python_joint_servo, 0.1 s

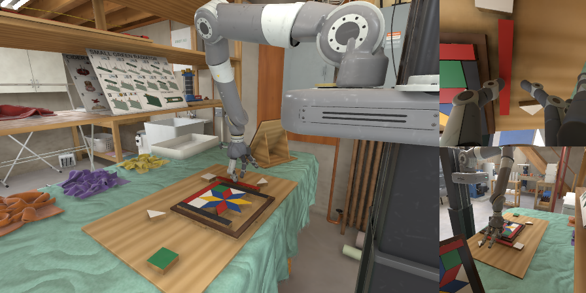R joints 4 70 -34 105 68 33 -3, 463 -284 850, -1 -7 -100, -10 -99 7, 32, tips 0 -29 176, 30 124 157, 0 26 178, -30 122 159. Torso joints 969. Base. Camera 37 599 1259, 50 -83 -26, -86 -51 -2
arm.servo_j([0.064, 1.230, -0.587, 1.839, 1.193, 0.570, -0.055])
arm.gripper.move(0.032)
arm.move_thumb(0.000, -0.029, 0.176)
arm.move_index(0.030, 0.124, 0.157)
arm.move_middle(0.000, 0.026, 0.178)
arm.move_ring(-0.030, 0.122, 0.159)
torso.move(0.969)
base.move(0.000, 0.000, 0.000)

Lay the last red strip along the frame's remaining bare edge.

arm.servo_j([0.067, 1.234, -0.582, 1.835, 1.201, 0.565, -0.059])
arm.move_thumb(0.000, -0.029, 0.175)
arm.move_index(0.030, 0.125, 0.156)
arm.move_middle(0.000, 0.027, 0.178)
arm.move_ring(-0.030, 0.126, 0.156)
